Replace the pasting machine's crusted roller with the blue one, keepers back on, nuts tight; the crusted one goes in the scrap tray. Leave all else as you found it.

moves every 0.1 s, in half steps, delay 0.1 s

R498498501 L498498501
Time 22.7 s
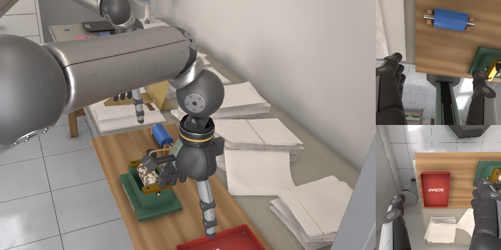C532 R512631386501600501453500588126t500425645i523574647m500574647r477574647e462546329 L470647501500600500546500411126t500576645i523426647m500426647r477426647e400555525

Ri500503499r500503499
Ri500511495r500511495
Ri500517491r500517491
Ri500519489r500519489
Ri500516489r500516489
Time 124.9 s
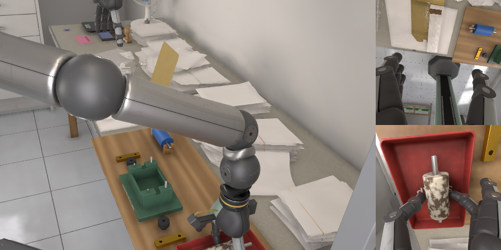C532 R534676393500600500461500592050t500465645i523586641m500533647r477590639e469569379 L450607546499600500546501411126t500576645i523426647m500426647r477426647e380515569

Rt500499500i500512491
Ri500507494r500506495
R496490501t500499500i500503497m500501500r500504497
R498482501t500499500i500502498
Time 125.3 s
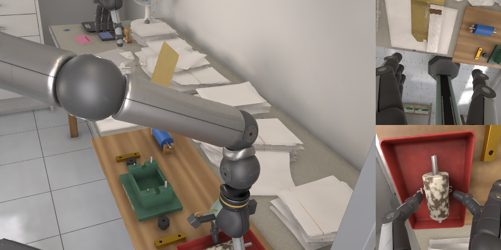C532 R534676393499600500460500592056t500462645i523599633m500536647r477600632e469569378 L450607546499600500546501411126t500576645i523426647m500426647r477426647e380515569

R498464501m500501500
R496442501
R496432501500498500500i500505495e500462492
R495432504500496500500 Le506498498
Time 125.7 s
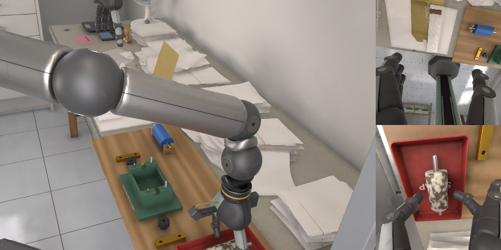C532 R534668393500600500460500592057t500461645i523597634m500536647r477602630e468566376 L450607546499600500546501411126t500576645i523426647m500426647r477426647e380515569

R492440515500494500500e499470498
R486456531500490500500e500484500
R477476546500486500500
R475486561500482500500
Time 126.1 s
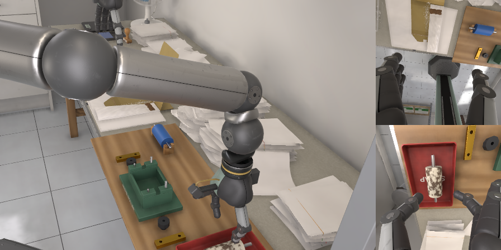C532 R533656396500600500456500590057t500461645i523598633m500537647r477602629e467558374 L450607546500600500546501411126t500576645i523426647m500426647r477426647e381515569

R470492579500474500500
R464496595500466500500
R457498609500460500500
R454498614500454500500
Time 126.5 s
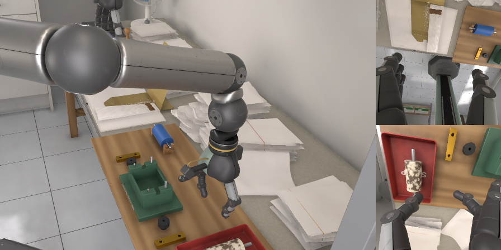C532 R527655413500600500439500579057t500461645i523598633m500537647r477602629e468557376 L450607546499600500546501411126t500576645i523426647m500426647r477426647e380515569

R456498614500450500500e519488561
R455498616500448500500
R454496614500448500500
R454498612501446502500
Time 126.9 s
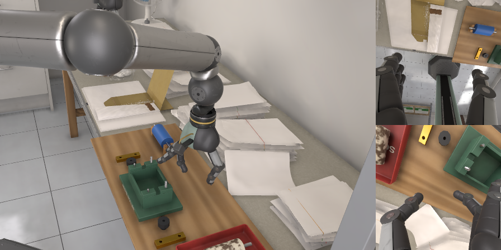C532 R518655439500600500414500552057t500461645i523598633m500537647r477602629e472555388 L450607546499600500546501411126t500576645i523426647m500426647r477426647e380515569

R456498614501446502500
R455498616500446500500e508492591
R457498615502448499500e503492595
R457498615502452499500e497496602
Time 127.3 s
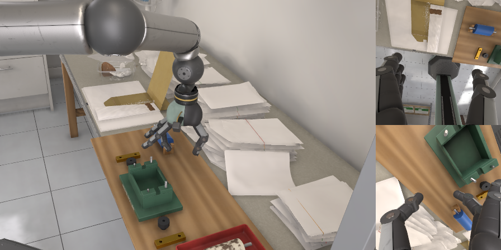C532 R507655468500600499400500508057t500461645i523598633m500537647r477602629e475553411 L450607546499600500546501411126t500576645i523426647m500426647r477426647e381514569

R456498614500454500500
R457496609500458500500
R461498600502464499500
R467498584502474499500
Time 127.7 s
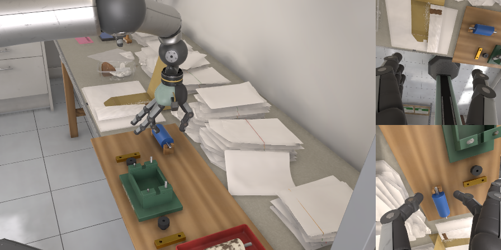C532 R499655490500600499403500477057t500461645i523598633m500537647r477602629e473552428 L450607546499600500546501411126t500576645i523426647m500426647r477426647e380515569

R473500568500482500500
R478506549500488500500
R488520530502492499500
R494534514
